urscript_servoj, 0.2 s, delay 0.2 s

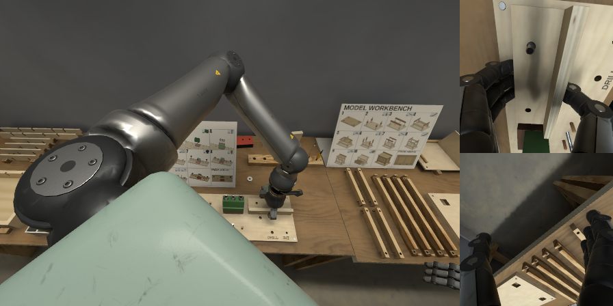R joints 101 59 -124 91 -65 5 31, 519 -433 121, 0 0 -100, 0 100 0, 126, tips 0 -75 145, 23 74 147, 0 74 147, -23 74 147. L joints 90 21 -126 111 -56 -13 -143, 409 104 41, 1 1 -100, -76 -65 -2, 54, tips 0 37 145, 23 -35 147, 0 -35 147, -23 -35 147. Torso joints 854. Base. Head 42 53. Camera 112 48 733, 45 41 -80, 67 -75 0
servoj([1.7614, 1.0296, -2.1729, 1.5811, -1.1281, 0.0906, 0.5407]) # right
rq_move(0) # right
set_thumb([0.000, -0.075, 0.145]) # right
set_index([0.023, 0.074, 0.147]) # right
set_middle([0.000, 0.074, 0.147]) # right
set_ring([-0.023, 0.074, 0.147]) # right
servoj([1.5774, 0.3609, -2.2008, 1.9315, -0.9816, -0.2183, -2.5013]) # left
rq_move(145) # left
set_thumb([0.000, 0.037, 0.145]) # left
set_index([0.023, -0.035, 0.147]) # left
set_middle([0.000, -0.035, 0.147]) # left
set_ring([-0.023, -0.035, 0.147]) # left
set_torso([0.854])
set_base([0.000, 0.000, 0.0000])
set_head([0.7281, 0.9182])

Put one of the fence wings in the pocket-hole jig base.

servoj([1.7609, 1.0287, -2.1730, 1.5795, -1.1279, 0.0915, 0.5402]) # right
servoj([1.5655, 0.3564, -2.2043, 1.9173, -0.9746, -0.2225, -2.5099]) # left
rq_move(176) # left
set_thumb([0.000, 0.014, 0.139]) # left
set_index([0.023, -0.022, 0.145]) # left
set_middle([0.000, -0.022, 0.145]) # left
set_ring([-0.023, -0.022, 0.145]) # left
set_head([0.7265, 0.9183])
